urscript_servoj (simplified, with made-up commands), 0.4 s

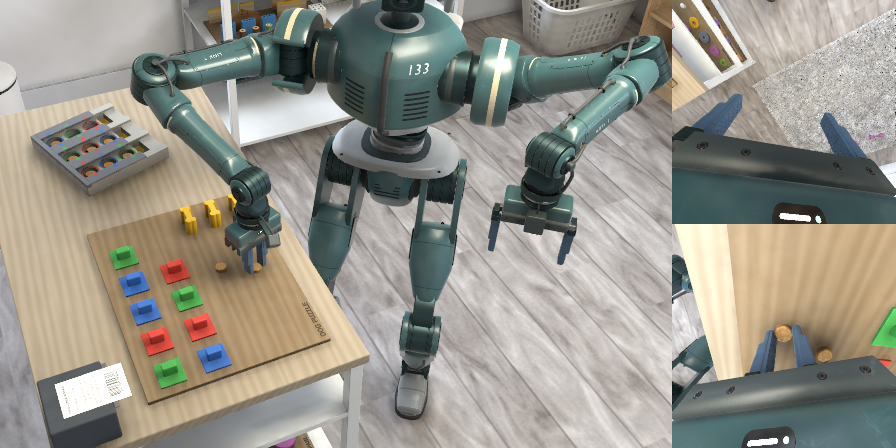R joints 98 47 -116 112 -92 70 5, 412 -197 878, 0 0 -100, 86 -50 0, 24. L joints -33 129 36 100 121 -81 30, 441 326 1087, 0 0 -100, 0 100 0, 110. Torso joints 393. Base. Camera 1539 248 2092, -72 -18 -67, -26 97 2
right: servoj([1.7155, 0.8128, -2.0235, 1.9613, -1.6096, 1.2154, 0.0876])
right: rq_move(200)
left: servoj([-0.5811, 2.2499, 0.6323, 1.7461, 2.1083, -1.4206, 0.5313])
left: rq_move(0)
set_torso([0.393])
set_base([0.000, 0.000, 0.0000])

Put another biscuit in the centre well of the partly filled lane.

right: servoj([1.7452, 0.8315, -2.0073, 1.9830, -1.5862, 1.2460, 0.0837])
right: rq_move(209)
left: servoj([-0.5798, 2.2482, 0.6316, 1.7481, 2.1077, -1.4208, 0.5321])
set_base([0.000, 0.000, 0.0001])
